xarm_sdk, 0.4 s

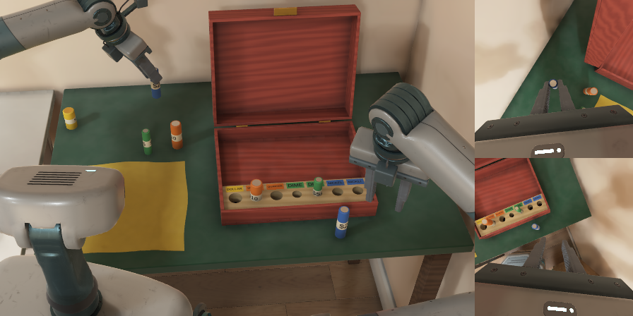R 452 -396 196, 26 -5 -96, -21 -98 -1, 42. L 777 167 133, 38 -25 -89, -55 -83 -1, 21. Base. Camera -362 -330 1044, 70 18 -70, 24 -97 0
right.set_servo_cartesian([452.4, -395.7, 196.0, -179.7, -15.2, -12.2])
right.set_gripper_position(281)
left.set_servo_cartesian([777.4, 167.2, 133.0, -179.4, -27.0, -33.9])
left.set_gripper_position(139)
base.move(0.0, 0.0, 0.0)

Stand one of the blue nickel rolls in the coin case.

right.set_servo_cartesian([446.2, -401.8, 199.1, -179.8, -15.2, -11.1])
left.set_servo_cartesian([721.4, 65.1, 134.3, -180.1, -26.9, -40.3])
left.set_gripper_position(0)
